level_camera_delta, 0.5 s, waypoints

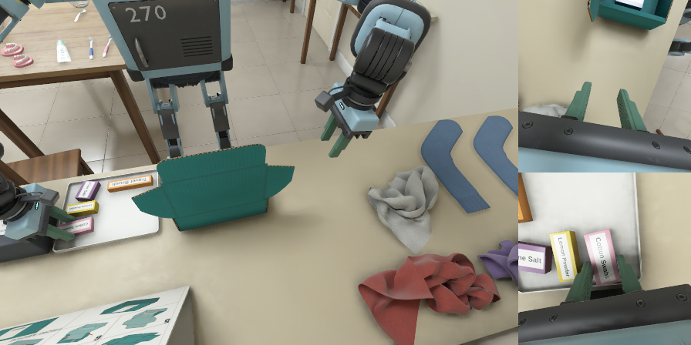R -447 604 273, 25 97 8, 31 -1 -95, 36. L 170 434 404, -17 99 -2, -23 -2 97, 40. Base. Camera 627, 2 80 60, 100 -2 0

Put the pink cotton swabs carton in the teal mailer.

R504447502500515500497 L500500500 B500500500
